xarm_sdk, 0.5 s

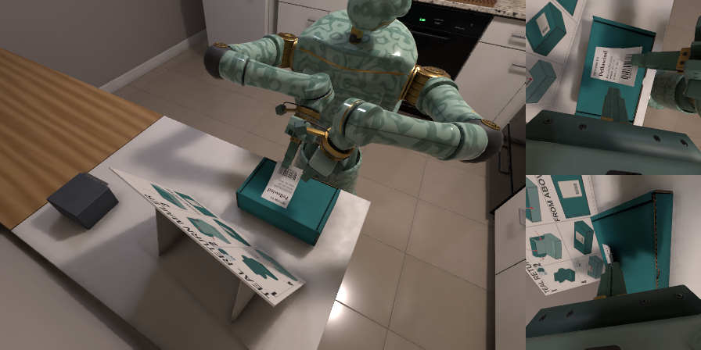R 547 -22 937, 71 -2 -70, -70 1 -71, 0. L 584 49 963, 2 -35 -94, -100 1 -3, 0. Base. Camera 1014 156 1469, -57 -31 -76, -49 87 1
right.set_servo_cartesian([547.4, -21.6, 937.4, -134.7, -0.4, -91.3])
right.set_gripper_position(2)
left.set_servo_cartesian([584.3, 48.8, 963.4, -178.3, -20.4, -91.4])
left.set_gripper_position(0)
base.move(0.0, 0.0, 0.0)

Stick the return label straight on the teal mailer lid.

right.set_servo_cartesian([533.8, -21.6, 897.4, -134.9, -0.4, -91.3])
right.set_gripper_position(0)
left.set_servo_cartesian([582.5, -6.3, 904.1, -178.3, -20.4, -91.3])
base.move(-0.1, 0.0, 0.0)
